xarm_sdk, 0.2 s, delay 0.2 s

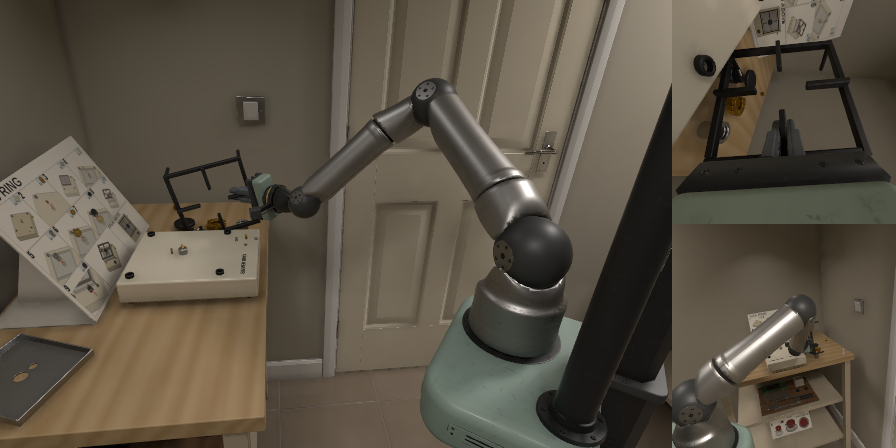R 760 -100 134, 99 -4 -15, 16 16 97, 8. Base. Camera 25 686 582, 43 -78 -45, -87 -50 4
arm.set_servo_cartesian([760.0, -100.4, 133.5, 98.9, 9.3, 89.1])
arm.set_gripper_position(61)
base.move(0.0, 0.0, 0.0)

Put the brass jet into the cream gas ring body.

arm.set_servo_cartesian([757.9, -102.0, 134.7, 98.3, 8.8, 88.9])
arm.set_gripper_position(0)
